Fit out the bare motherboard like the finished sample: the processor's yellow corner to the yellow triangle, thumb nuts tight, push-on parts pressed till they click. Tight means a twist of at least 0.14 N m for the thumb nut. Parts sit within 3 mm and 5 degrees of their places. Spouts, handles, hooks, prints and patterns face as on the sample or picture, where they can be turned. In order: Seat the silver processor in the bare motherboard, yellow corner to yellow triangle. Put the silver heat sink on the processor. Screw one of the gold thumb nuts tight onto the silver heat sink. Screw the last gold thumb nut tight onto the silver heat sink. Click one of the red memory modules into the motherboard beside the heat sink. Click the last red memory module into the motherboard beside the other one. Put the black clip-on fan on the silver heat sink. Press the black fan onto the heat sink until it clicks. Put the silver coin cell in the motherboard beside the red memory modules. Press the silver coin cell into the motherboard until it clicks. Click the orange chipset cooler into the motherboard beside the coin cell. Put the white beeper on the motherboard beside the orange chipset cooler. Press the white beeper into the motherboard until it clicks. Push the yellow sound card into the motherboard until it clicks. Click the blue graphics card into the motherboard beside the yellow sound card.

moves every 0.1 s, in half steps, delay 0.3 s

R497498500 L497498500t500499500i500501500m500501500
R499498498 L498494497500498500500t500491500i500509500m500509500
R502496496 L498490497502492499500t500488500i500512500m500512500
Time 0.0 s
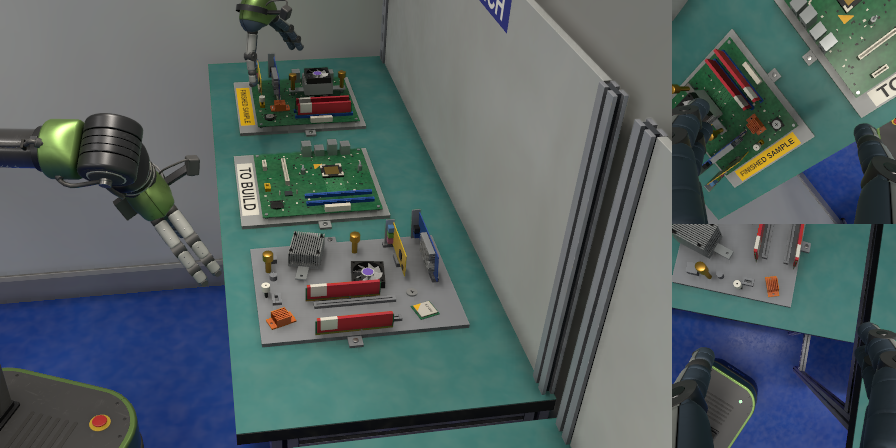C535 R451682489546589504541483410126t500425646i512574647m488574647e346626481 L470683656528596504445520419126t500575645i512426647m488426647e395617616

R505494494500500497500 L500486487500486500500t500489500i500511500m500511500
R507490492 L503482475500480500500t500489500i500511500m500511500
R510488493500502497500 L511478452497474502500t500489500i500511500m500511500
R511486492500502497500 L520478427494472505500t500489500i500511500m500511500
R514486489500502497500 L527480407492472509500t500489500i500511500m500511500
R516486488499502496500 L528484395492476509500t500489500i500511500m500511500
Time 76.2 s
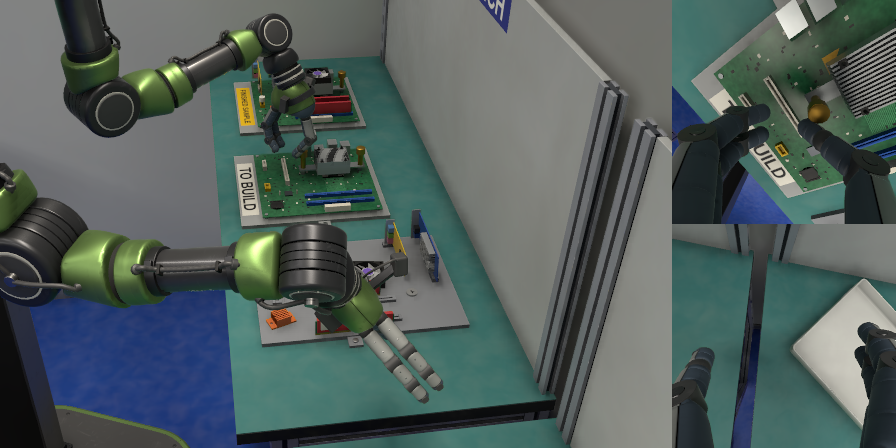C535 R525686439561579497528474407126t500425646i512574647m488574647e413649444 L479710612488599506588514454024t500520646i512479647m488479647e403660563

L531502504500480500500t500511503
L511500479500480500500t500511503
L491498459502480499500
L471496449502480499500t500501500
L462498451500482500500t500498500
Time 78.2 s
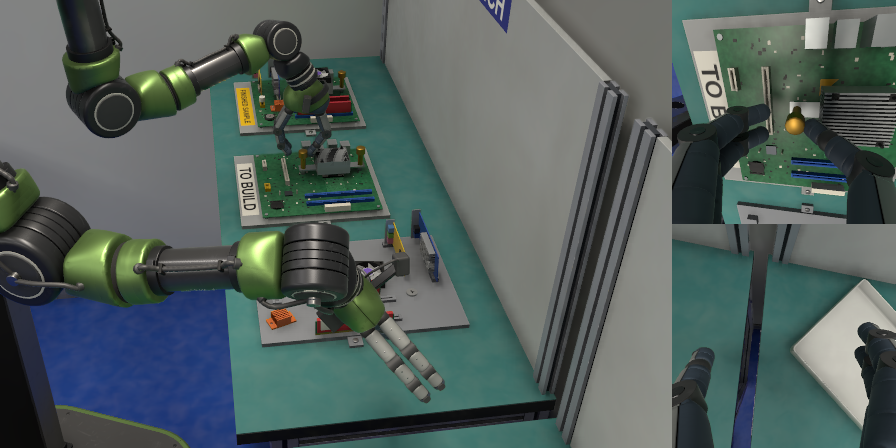C535 R526686439561579496528474407126t500425646i512574647m488574647e413649444 L484710611487599500599513505031t500528647i512479647m488479647e403660562

L488498537500480500500t500496499
L502498552500480500500t500499500
L515500556500480500500t500503501
L526502541500480500500t500507502
L534502522502480499500t500510503
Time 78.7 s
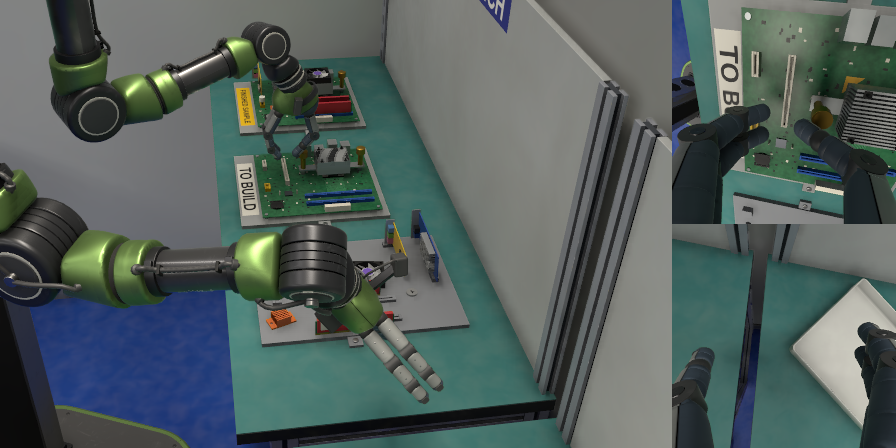C535 R525686439561579497528474407126t500425646i512574647m488574647e413649444 L479709608486599498598514517021t500518644i512479647m488479647e398660559

L539508495504480495500t500510503
L539512478504482489500
L527510477t500500499
L512506486502494493500t500498499
L505502494
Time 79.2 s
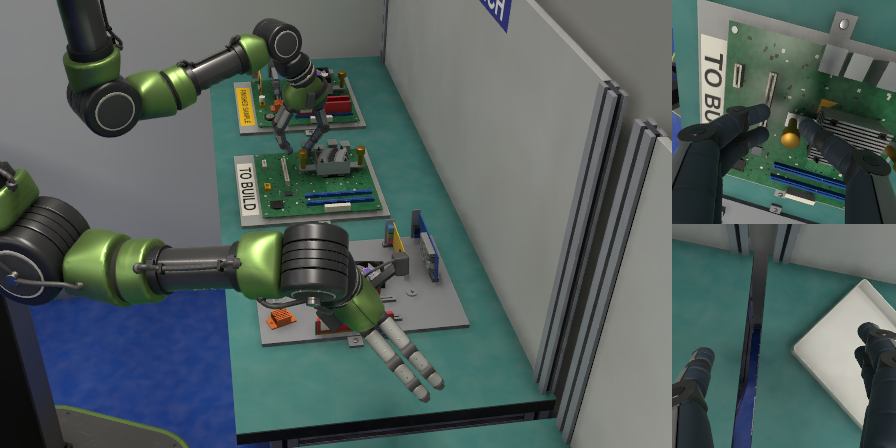C535 R526686440561579496528474408126t500425646i512574647m488574647e413649444 L484710615487599496594513531026t500522646i512479647m488479647e404660563

hold
hold
hold
Lt500498501i500505500m500504500
Lt500497501i500506500m500505500
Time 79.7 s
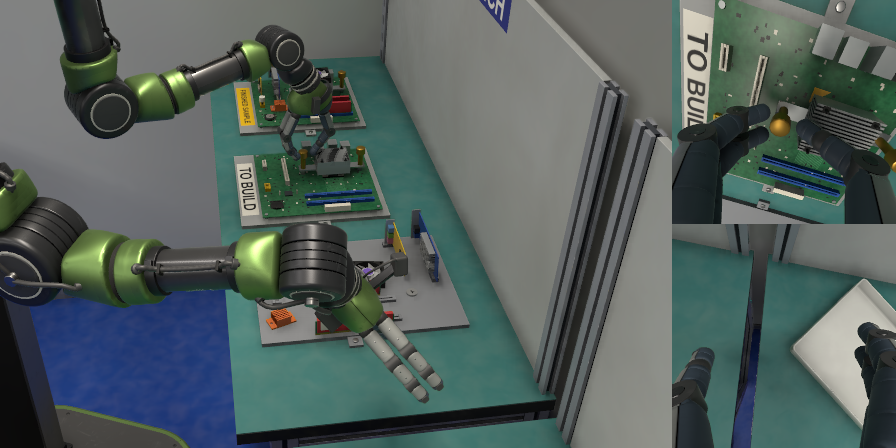C535 R526686439561579496528474407126t500425646i512574647m488574647e413649444 L488711612492600497593509536023t500520645i512479647m488479647e403660562

L497500500t500497501i500506500m500505500
Lt500495500i500506500m500505500
Lt500495500i500501499m500505500
L498498501500502500500t500495500i500500499m500505500
L500498500500518500500t500499500i500503499m500501500
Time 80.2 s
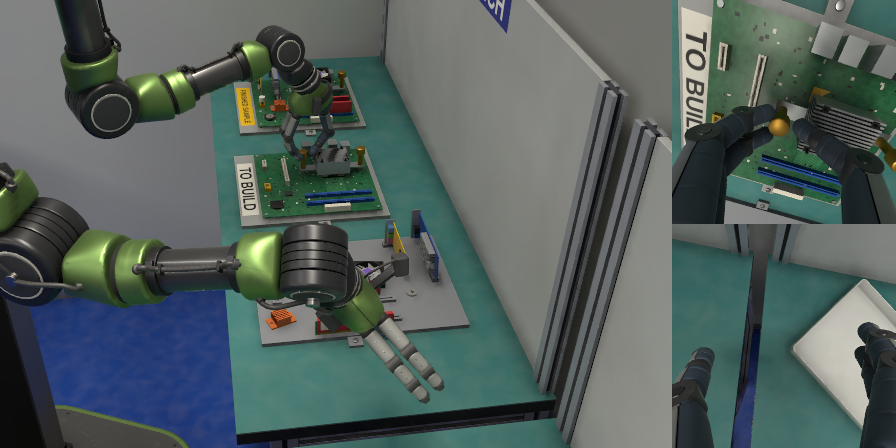C535 R526686439561579496528474407126t500425646i512574647m488574647e413649444 L488712612492600497593509536016t500516646i512484647m488484647e403660562

L499500498500538500500t500489494i500513496m500509496
L498500497500566500500t500480489i500520492m500517492
L498498497500590500500t500479489i500519492m500517492
L499498496499606498500
L498496497499614498500t500478487i500520491m500517492
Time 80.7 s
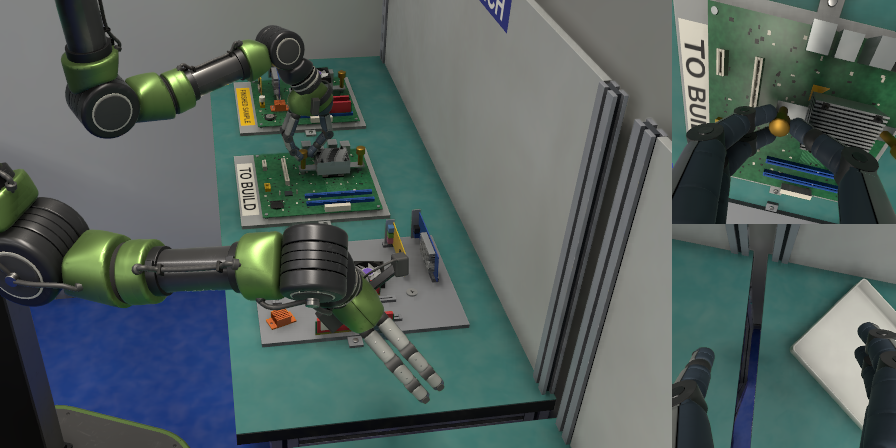C535 R526686439561579496528474407126t500425646i512574647m488574647e413649444 L488712612491600498597509524009t500512645i512486647m488487646e403660562

L496496495499616498500t500475486i500522490m500520491
L496496495499618498500t500473483i500524488m500522489
L496496495499618498500t500473484
L495496496499616498500i500524489
L496496498499600498500
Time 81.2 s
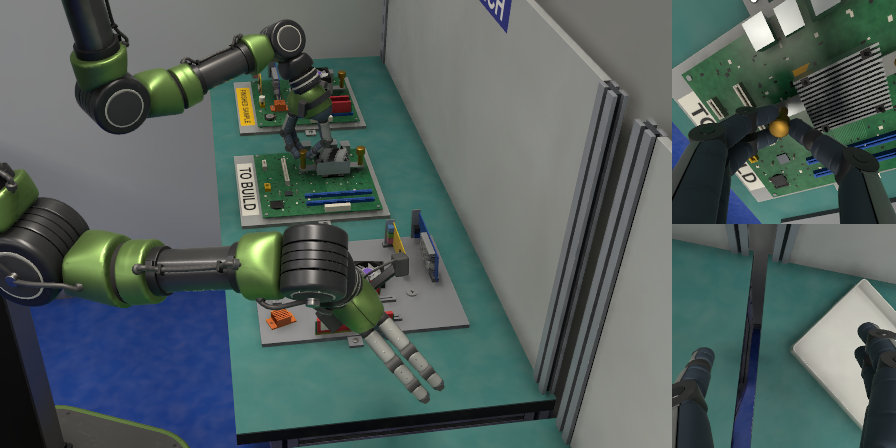C535 R526686439561579496528474407126t500425646i512574647m488574647e413649444 L488712611492600505588510454007t500511644i512487646m488488646e407660565

L496496498497580500500
L497496500498550501500
hold
L500496500500510500500
hold
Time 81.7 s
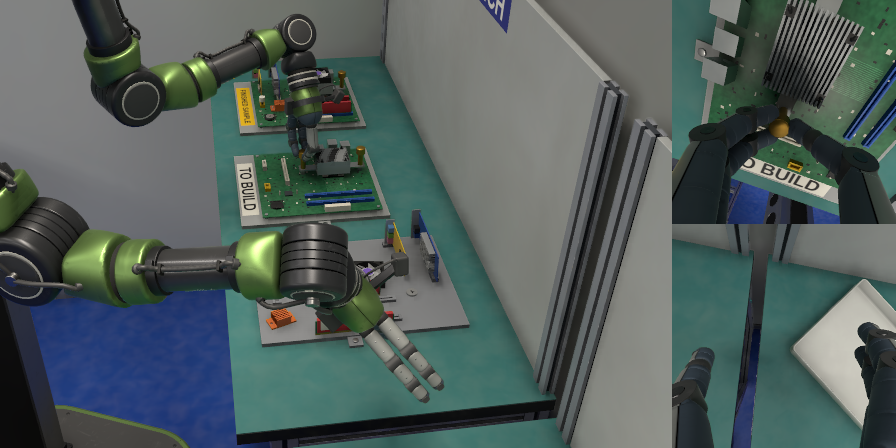C535 R526686439561579496528474407126t500425646i512574647m488574647e413649444 L487712611497600508539509408007t500511644i512487646m488488646e413659570

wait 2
Lt500479489i500518492m500517492
Lt500493497i500507498m500506498
L500496500500502500500t500501500i500499500m500499500
Lt500502500i500498500m500498500
Lt500503500i500497500m500497500
L500498500500496500500t500503500i500497500m500496500
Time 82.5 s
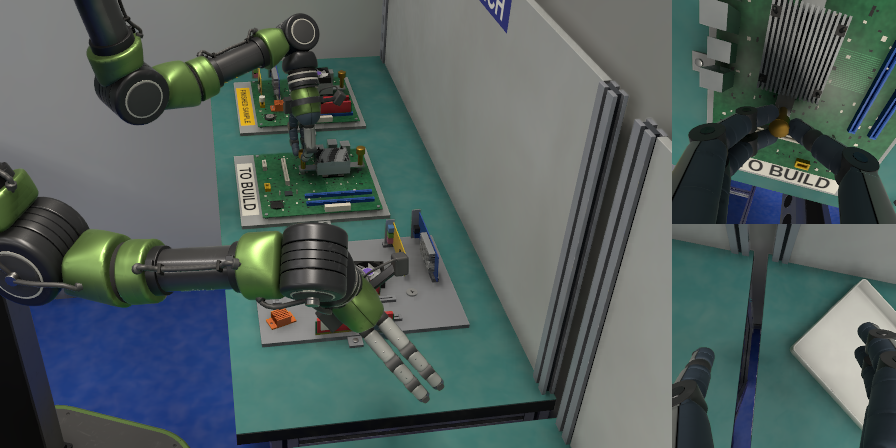C535 R526686439561579496528474407126t500425646i512574647m488574647e413649444 L487712611497600508532509406007t500512644i512486646m488488646e414658571

L500498500500480500500t500506500i500495499m500494500
L501498502500460500500m500493500
L500498503500432500500t500504501i500497500m500493500
L500498503500410500500i500499501m500498501
L500498503502394499500t500502501
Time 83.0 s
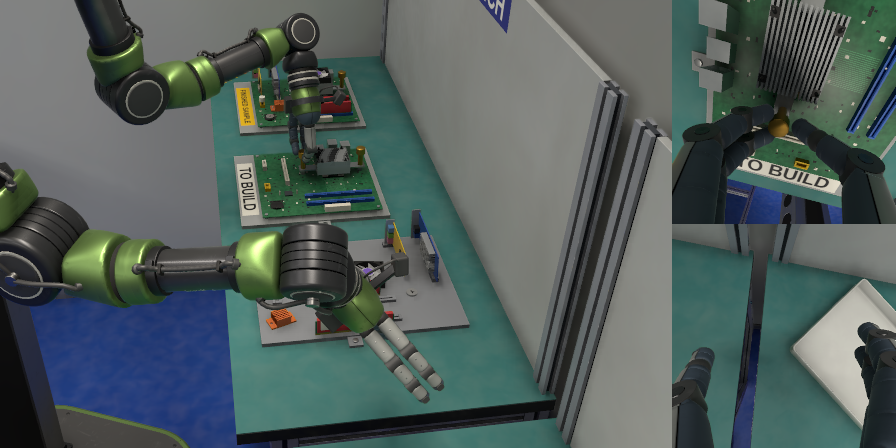C535 R526686439561579496528474407126t500425646i512574647m488574647e413649444 L487712611497600508534508406017t500517645i512482647m488483646e414658571

L498498501502386499500m500502500
L501498502502384499500
L501498502502384499500
L502498503500384497500
L501498504500386497500
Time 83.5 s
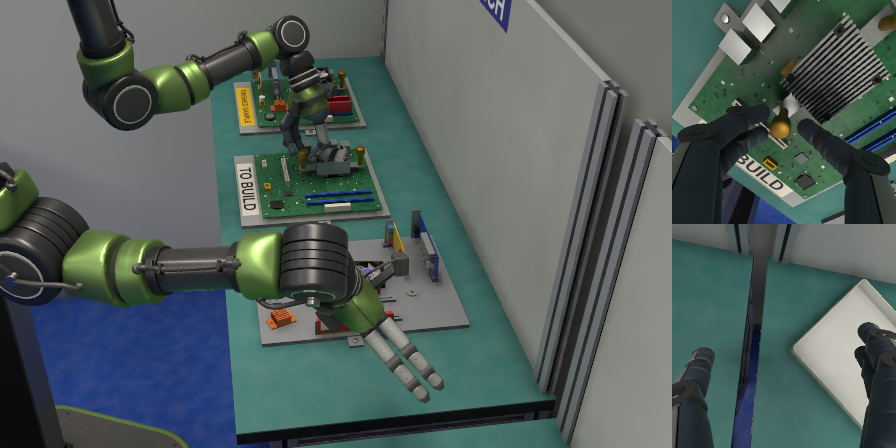C535 R526686439561579496528474407126t500425646i512574647m488574647e413649444 L488712612493600505580509441025t500521646i512479647m488479647e409659567

L501498504500402497500
L500500503500422497500t500503500
L498500501502450499500
L500500500t500504501
L500500500500490500500
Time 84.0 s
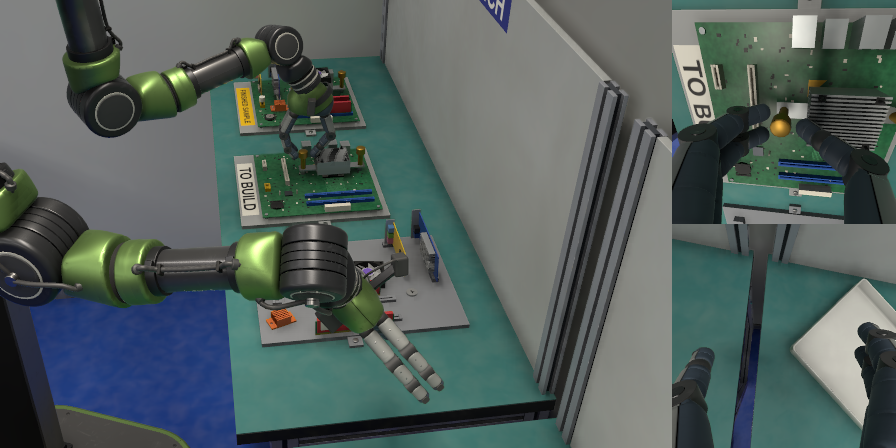C535 R526686439561579496528474407126t500425646i512574647m488574647e413649444 L488711612491600499599509508023t500520645i512479647m488479646e404660562

hold
Lt500505502
hold
Lt500500501i500505499m500504500
Lt500497501i500506500m500505500
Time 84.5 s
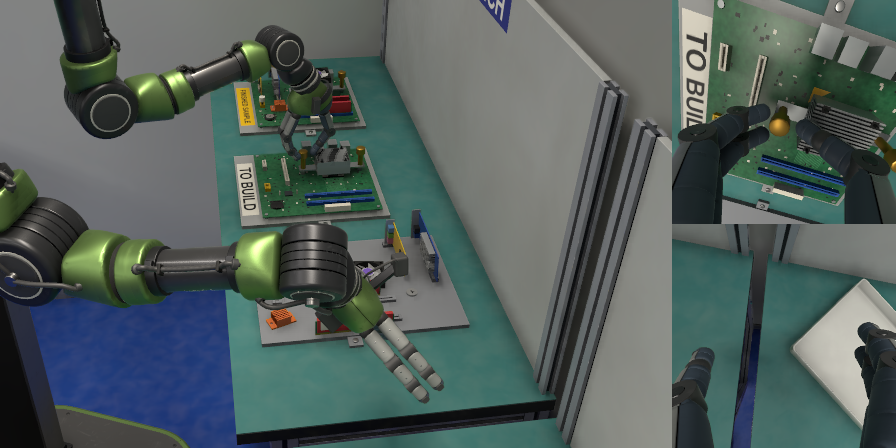C535 R526686439561579496528474407126t500425646i512574647m488574647e413649444 L488711612492600497593508536023t500519645i512479647m488479646e403660562

Lt500496500
L497500500t500496500i500505500m500505500
Lt500495500i500500499m500500501
Lt500495500i500500499m500499500
L497498500500504500500t500495500
L499498498500518500500t500495498i500506499m500507498
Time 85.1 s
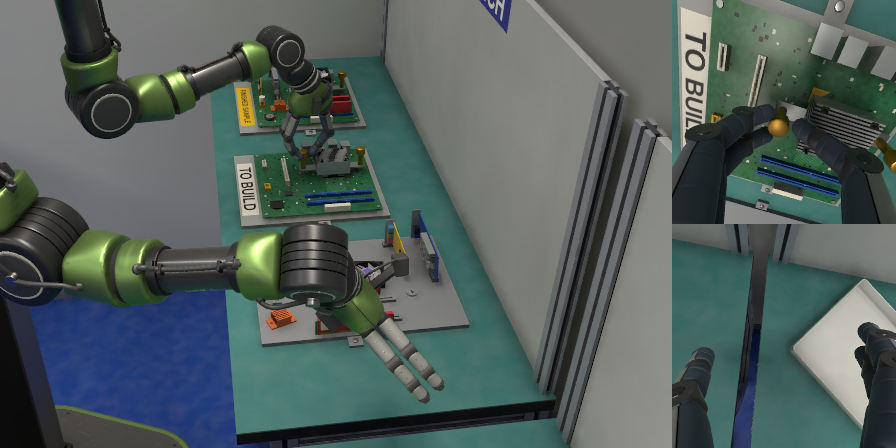C535 R526686439561579496528474407126t500425646i512574647m488574647e413649444 L488712612492600497593509536015t500516645i512484647m488484647e403660562

L498498497500538500500t500485492i500516495m500516494
L498500497500566500500t500475485i500524490m500524490
L496498495500590500500t500472483i500524489m500524489
L498498494500606500500t500472483i500523489
L496498495499614498500
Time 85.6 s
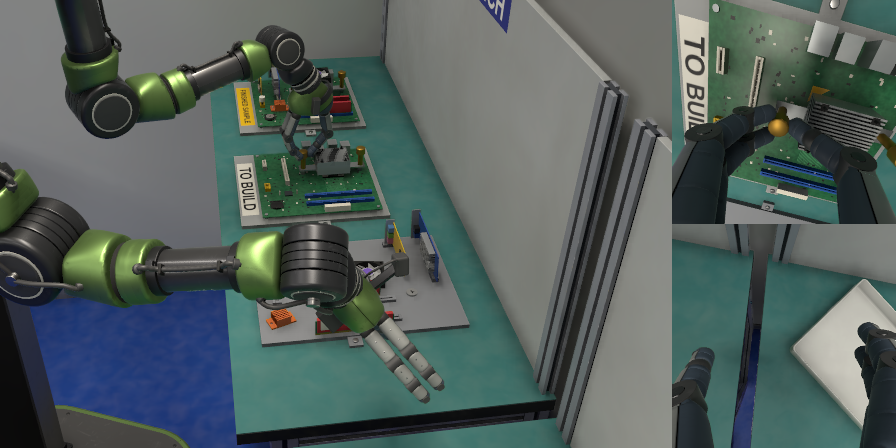C535 R526686439561579496528474407126t500425646i512574647m488574647e413649444 L488712612491600498596509528009t500512645i512485646m488486646e403660562

L496498495499616498500
L495496496499618498500
L495496496499618498500
L495496496499616498500
L493496498497602500500
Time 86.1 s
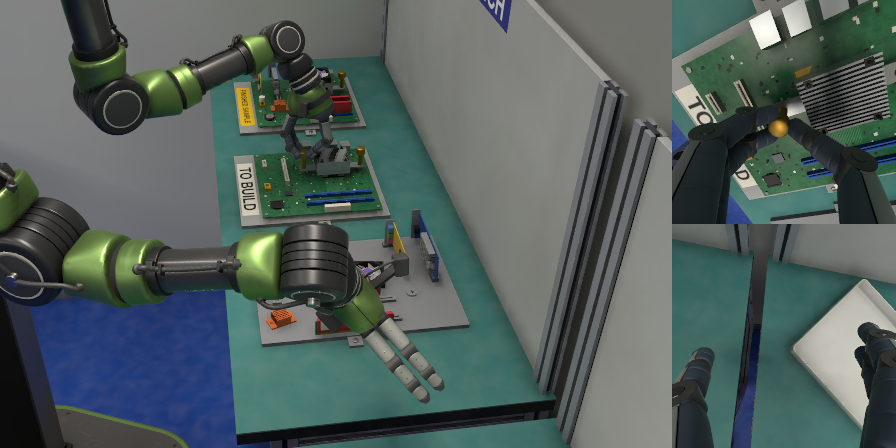C535 R526686439561579496528474407126t500425646i512574647m488574647e413649444 L488712612491600503595509469007t500511644i512487646m488487646e407660565

L494496499497580500500
L497496500498552501500
L497496500
hold
hold
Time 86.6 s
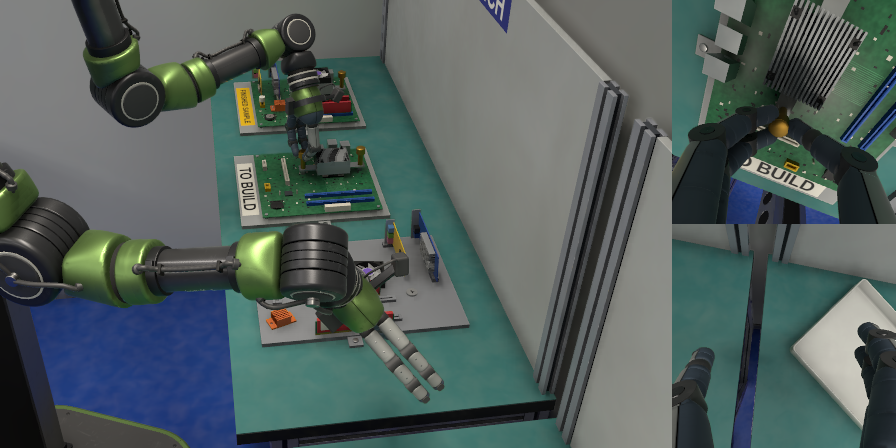C535 R526686439561579496528474407126t500425646i512574647m488574647e413649444 L487712611496600508547509412007t500511644i512487646m488487646e413659570

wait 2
Lt500485493i500512495m500511496
Lt500501500i500501500m500501500
Lt500501500i500499500m500499500
Lt500502500i500498500m500497500
Lt500502500i500497500m500496500
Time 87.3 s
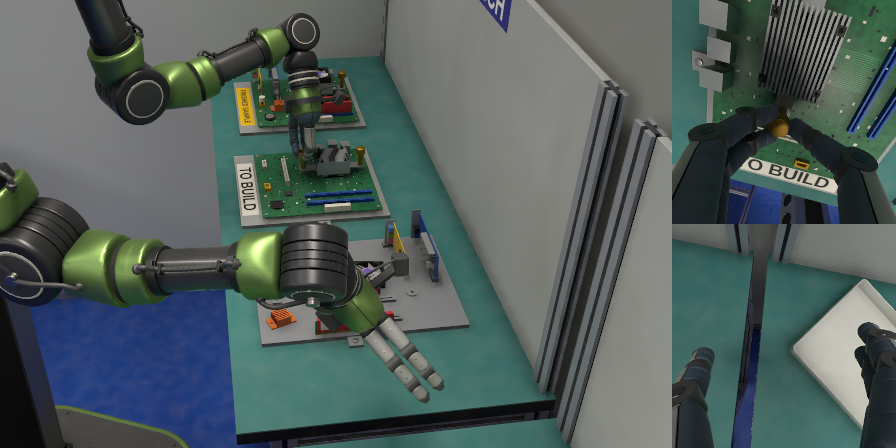C535 R526686439561579496528474407126t500425646i512574647m488574647e413649444 L487712611497600508532509406007t500511645i512486646m488487646e414658571

Lt500503500i500496500m500496500
L497490500t500503499m500497499
L497482500i500499500
L497476500t500503500m500499500
L497476500
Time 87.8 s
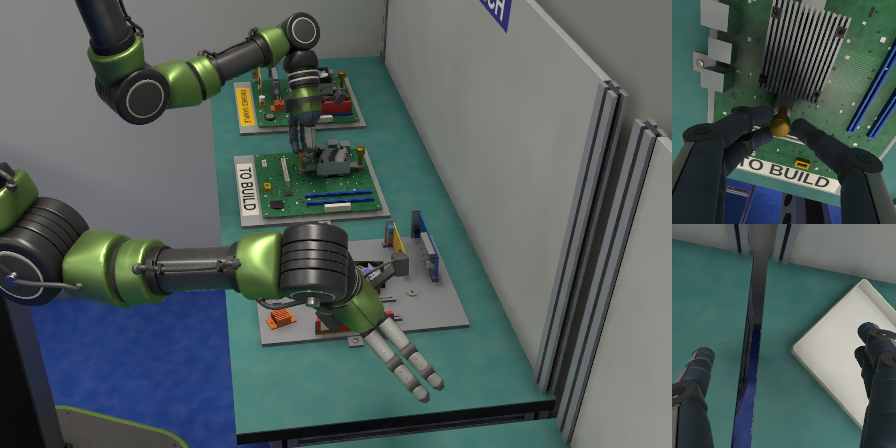C535 R526686439561579496528474407126t500425646i512574647m488574647e413649444 L487712611497600508532509406015t500515645i512483647m488483646e414658571

L497482500t500502501
hold
hold
Lt500501500i500499500
hold
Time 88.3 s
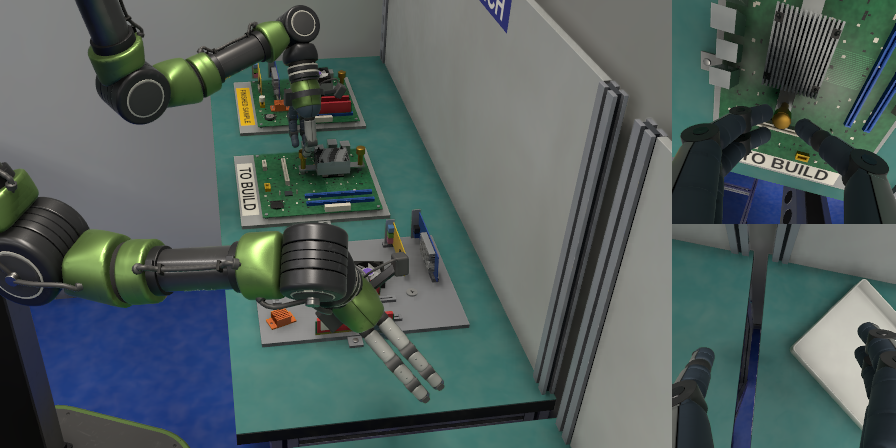C535 R526686439561579496528474407126t500425646i512574647m488574647e413649444 L487708611497600508532509406021t500519645i512482647m488481646e414658571

hold
L498484497500500497500t500496500i500505500m500504500
L498470491501502494500i500505500
L503460468504504489500t500496500m500504500
L508460438505504484500t500494498i500505498m500505499
L516468405507504480500t500499500i500501500m500501500
L520476381507504480500t500495498i500505498m500504499
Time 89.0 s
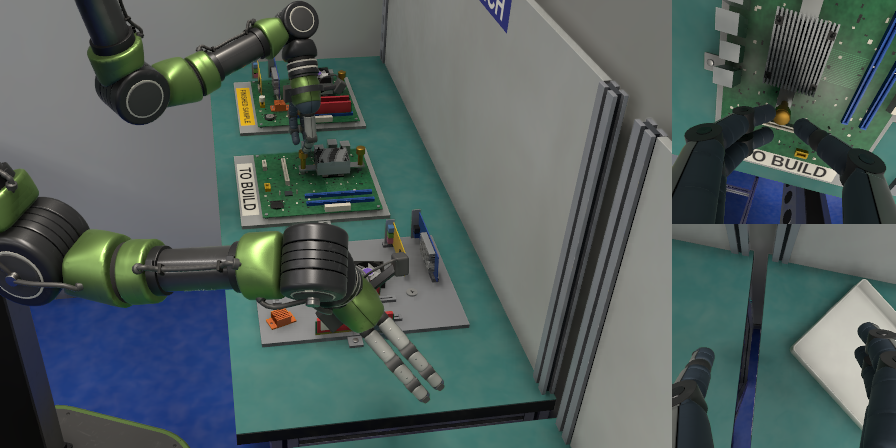C535 R526686439561579496528474407126t500425646i512574647m488574647e413649444 L487705611499600508532508406015t500517645i512485647m488484646e414658571

L522486367505504481500t500502501i500499501m500499501
L523490362503504485500
L524494361502504483500
L526496359504504482500
L526498359504506482500i500499500
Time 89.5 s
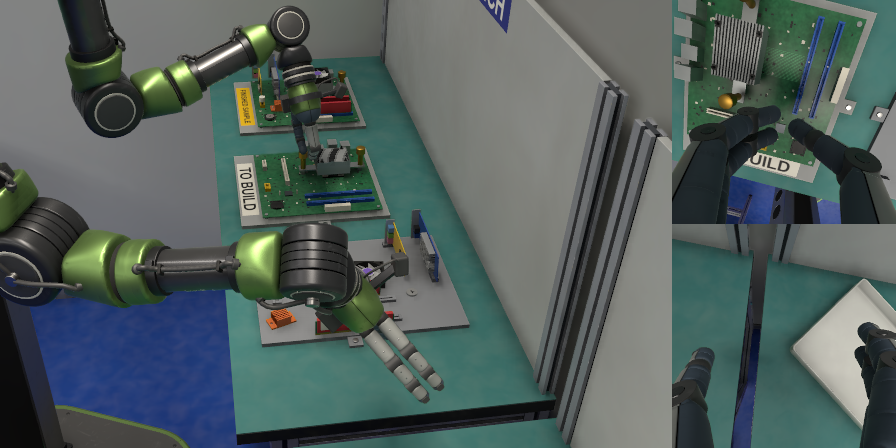C535 R526686439561579496528474407126t500425646i512574647m488574647e413649444 L491700593510599513530509405008t500513644i512488646m488488646e405660563

L523500359504506479500
L523500359504506479500
L523500359504504479500
L526500359504504479500
L526500359504506479500
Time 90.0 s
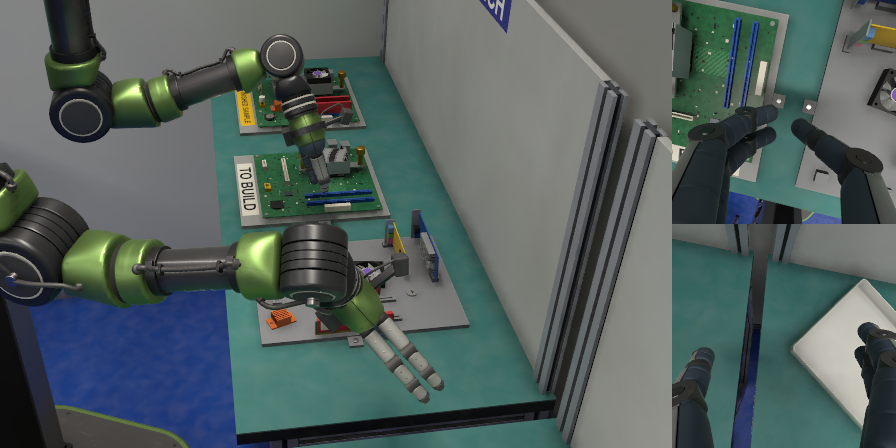C535 R526686439561579496528474407126t500425646i512574647m488574647e413649444 L497700563523596516528509404012t500515645i512486647m488486647e396660559

L526500359504506479500
L525500358504506479500
L525502358504506482500
L526506359504506482500
L526514359503504480500
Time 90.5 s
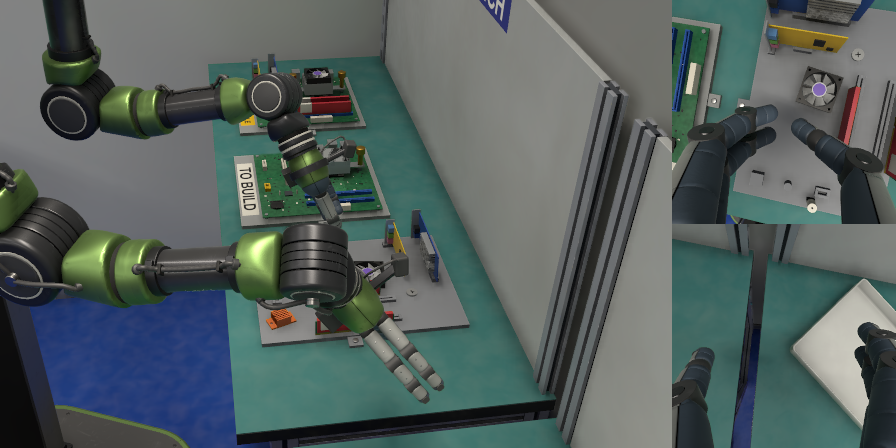C535 R526686439561579496528474407126t500425646i512574647m488574647e413649444 L503700535536591519526509404012t500515645i512486647m488486647e394660561

L524524363504504479500
L521538379503506480500
L516550399504506482500
L511554432
L504550459
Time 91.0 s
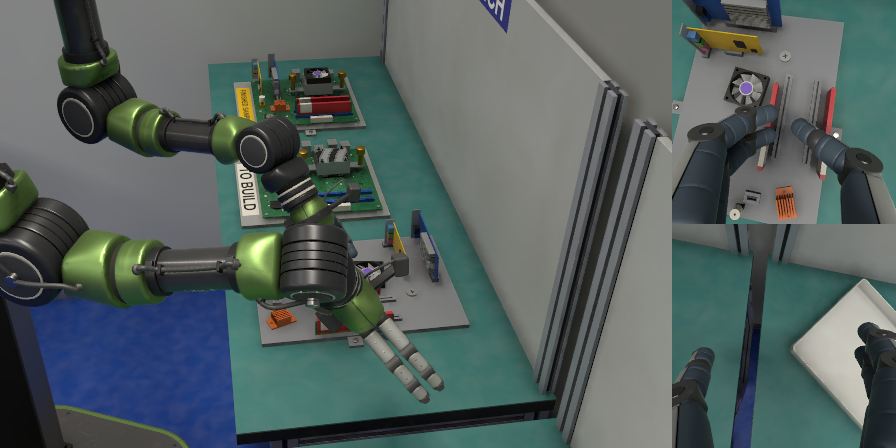C535 R526686439561579496528474407126t500425646i512574647m488574647e413649444 L509702507548585521525510404012t500515645i512486647m488486647e402660558

L501534482
hold
hold
hold
hold
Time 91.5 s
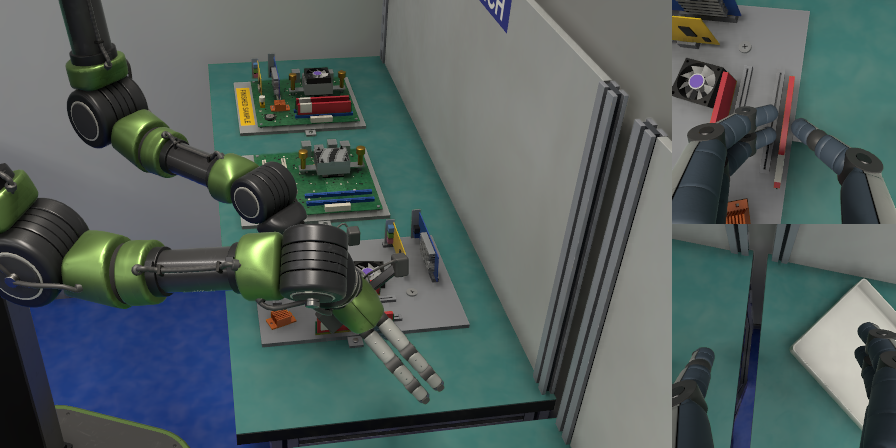C535 R526686439561579497528474407126t500425646i512574647m488574647e413649444 L511712495554581521523510403012t500515645i512486647m488486647e408660553

L500510503
L500522503
L500532503
L500536503499500498500
L498534501
L498530501
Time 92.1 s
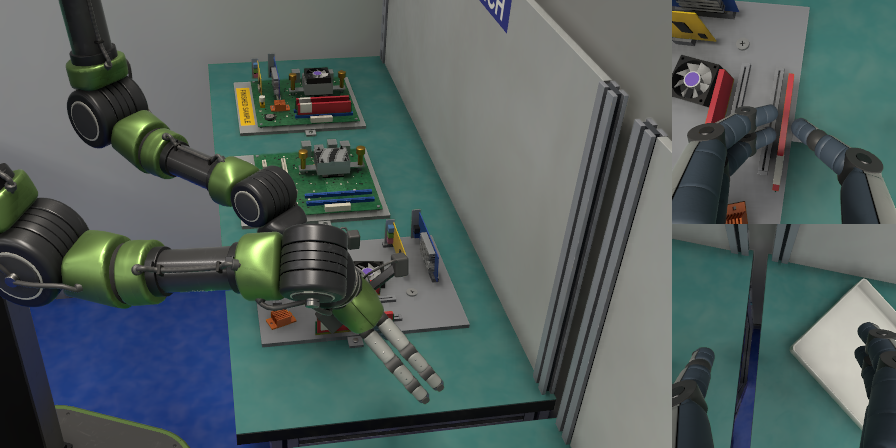C535 R526686439561579497528474407126t500425646i512574647m488574647e413649444 L511714495554581521523510403012t500515645i512486647m488486647e408660553

L498520501
hold
L498504501
hold
hold
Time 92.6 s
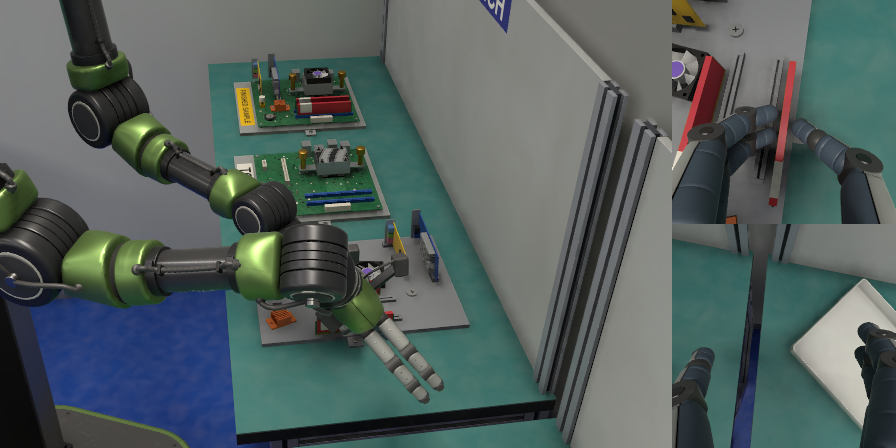C535 R526686439561579497528474407126t500425646i512574647m488574647e413649444 L511720495555581521523509403012t500515645i512486647m488486647e408659553

Lt500496500i500504500m500504500
Li500505500m500505500
Lt500495500i500505500
Lt500495500i500505500m500506500
Lt500501500i500505500m500505500
Lt500495498i500505498m500505498
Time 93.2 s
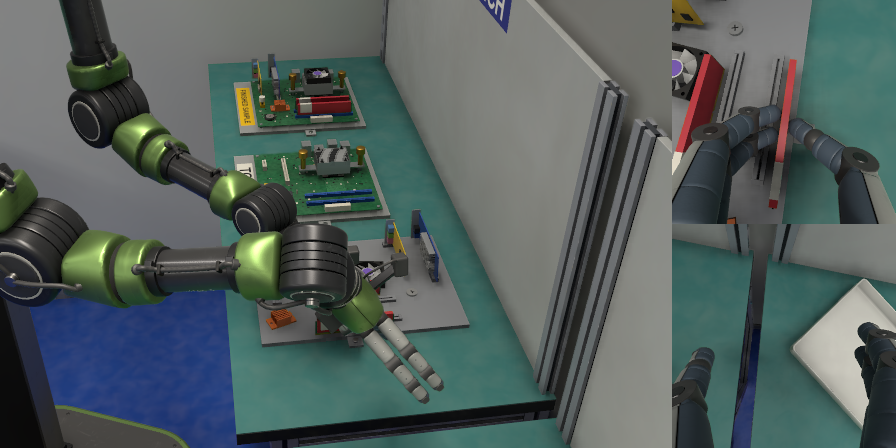C535 R526686439561579497528474407126t500425646i512574647m488574647e413649444 L511721496554581521523509403006t500512645i512489647m488489647e408659553

Lt500483491i500513493m500513493
L498496501t500472483i500519489m500520489
L498482501t500471481i500521488m500521488
L498464501t500472483m500522488
L497442512t500473484i500522488
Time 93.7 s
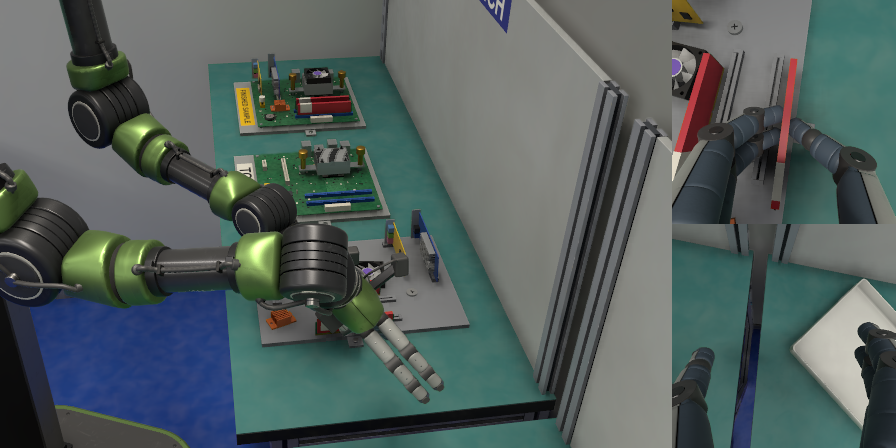C535 R526686439561579497528474407126t500425646i512574647m488574647e413649444 L511721496554581521523509403001t500510645i512492646m488492646e408659553

L496428531
L493424560
L491430590
L491444613
L490462628
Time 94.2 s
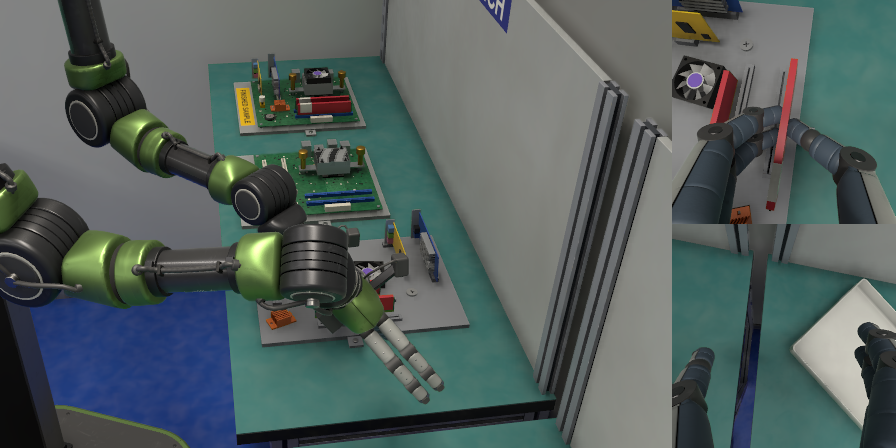C535 R526686439561579497528474407126t500425646i512574647m488574647e413649444 L511712498555581520523509403000t500509644i512492646m488492646e407660554

L489476634
L489486637
L489494637499500498500
L489496637
L487498638
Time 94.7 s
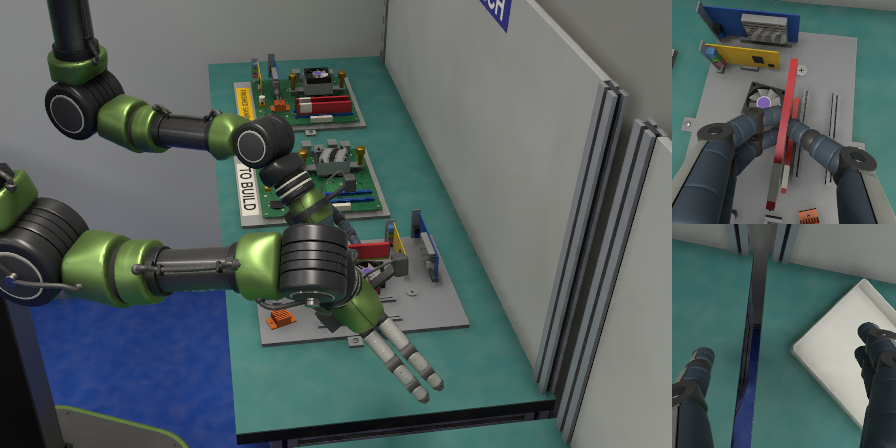C535 R526686439561579497528474407126t500425646i512574647m488574647e413649444 L509703521554581520523508403000t500509644i512492646m488492646e397660561

L487498638
L487500638
L489500637502500499500
L489502637
L489506637
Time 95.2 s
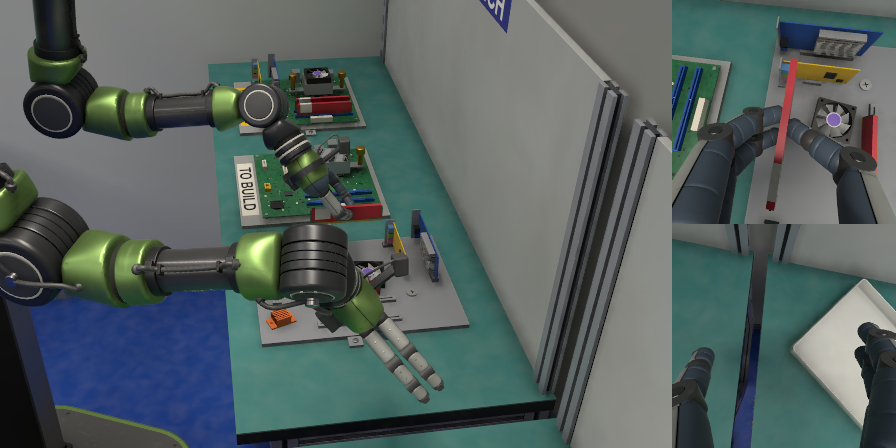C535 R526686439561579497528474407126t500425646i512574647m488574647e413649444 L507703549555581519523507403000t500509644i512492646m488492646e387659561

L488514635500500500500
L488524633
L489540617
L490550596
L494552565
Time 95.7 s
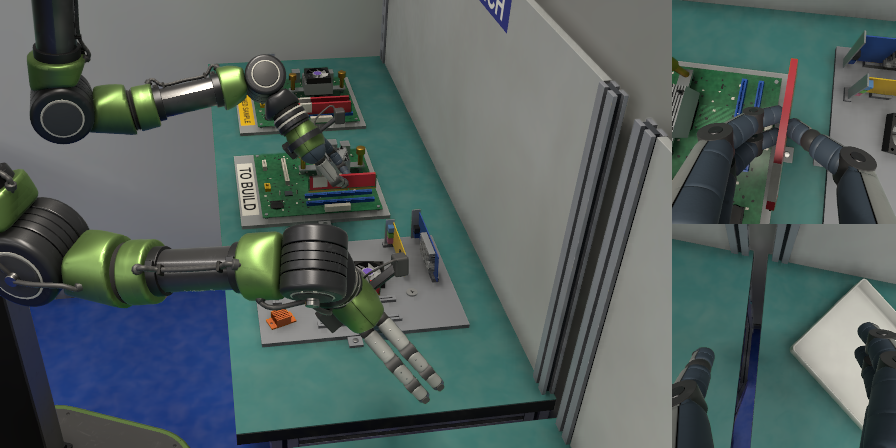C535 R526686439561579497528474407126t500425646i512574647m488574647e413649444 L506704576555581519522507403000t500509644i512492646m488492646e388659556

L495548536
L498532517
hold
Lt500474485m500523487
hold
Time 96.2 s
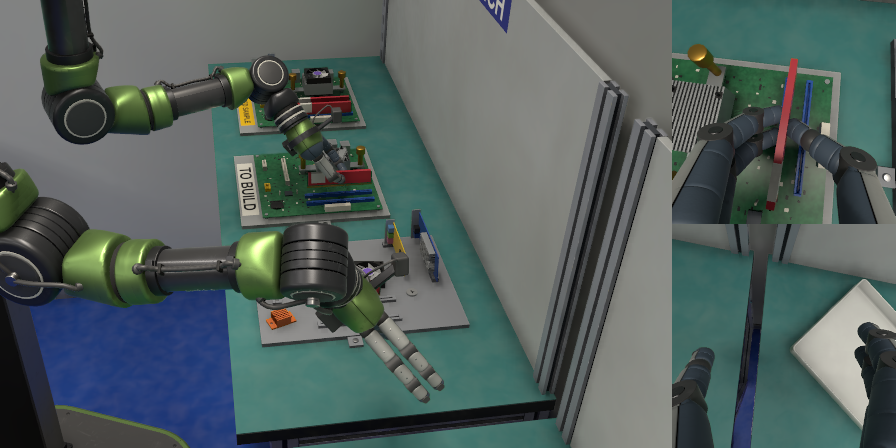C535 R526686439561579496528474407126t500425646i512574647m488574647e413649444 L505714592555581519522507403000t500509644i512492646m488492646e394660557

hold
L499504498504498499500
L499510498509496498500
L499512498509496498500
L497510500505498496500
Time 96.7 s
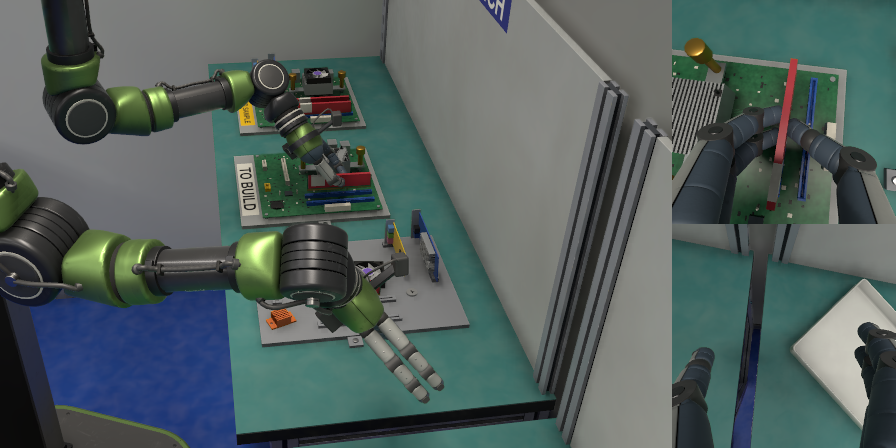C535 R526686439561579496528474407126t500425646i512574647m488574647e413649444 L505715592555581519523508403000t500509644i512492646m488492646e395660557

L497508500503500498500
hold
L494502499
hold
L494502499500500503500
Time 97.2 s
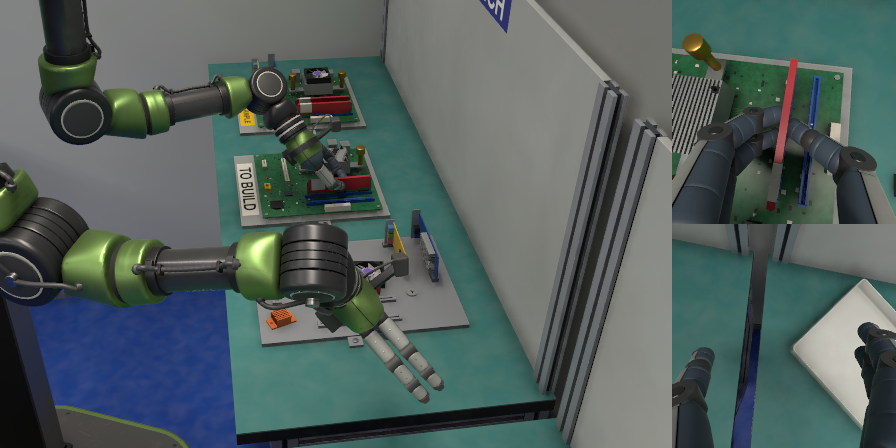C535 R526686439561579496528474407126t500425646i512574647m488574647e413649444 L505717592556579523524511404000t500509644i512492646m488492646e393660556

L497504500498500504500
L497510500
L497516500500500503500
L496522498
L493530498
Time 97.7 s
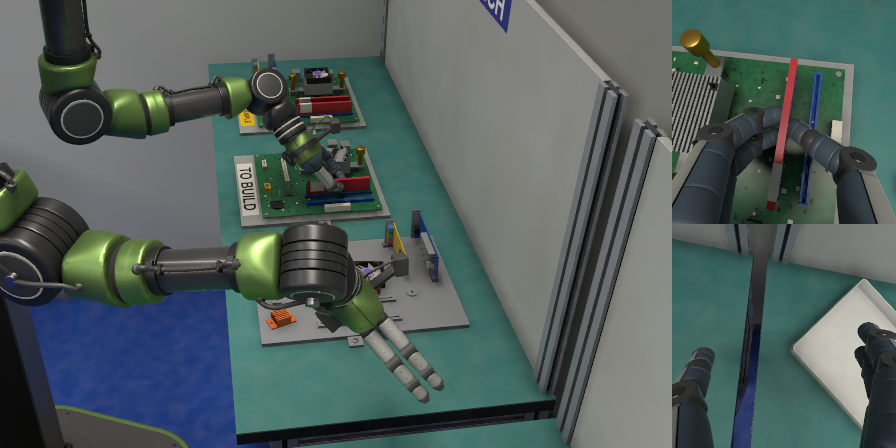C535 R526686439561579496528474407126t500425646i512574647m488574647e413649444 L504718592555580523524511404000t500509644i512492646m488492646e393660556

L493532498
Lt500473483m500522488
L494526499
L494518499
L496506501
